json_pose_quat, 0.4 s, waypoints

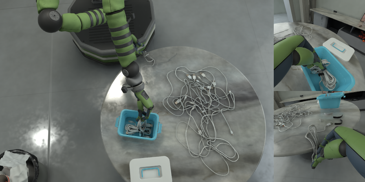R 421 181 470, 11 61 -79, 98 -18 0, 15, tips 17 18 147, 15 64 143, 6 33 82. L 867 125 583, 50 -31 -81, -53 -85 0, 0, tips 16 -39 146, 15 -48 144, 7 -35 71. Camera 1185 121 1777, -36 1 -93, 9 100 -3
{"right": {"position": [0.421, 0.181, 0.470], "rotation": [0.208, -0.725, -0.607, -0.250], "gripper": 0.015, "thumb": [0.017, 0.018, 0.147], "index": [0.015, 0.064, 0.143], "middle": [0.006, 0.033, 0.082]}, "left": {"position": [0.867, 0.125, 0.583], "rotation": [0.086, 0.914, -0.263, 0.296], "gripper": 0.000, "thumb": [0.016, -0.039, 0.146], "index": [0.015, -0.048, 0.144], "middle": [0.007, -0.035, 0.071]}}

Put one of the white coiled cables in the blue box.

{"right": {"position": [0.422, 0.181, 0.469], "gripper": 0.017, "thumb": [0.015, 0.017, 0.147], "index": [0.016, 0.065, 0.144], "middle": [0.007, 0.034, 0.081]}, "left": {"position": [0.871, 0.096, 0.555], "rotation": [0.071, 0.928, -0.231, 0.283], "thumb": [0.018, -0.071, 0.139], "index": [0.021, -0.018, 0.127], "middle": [0.007, -0.035, 0.068]}}
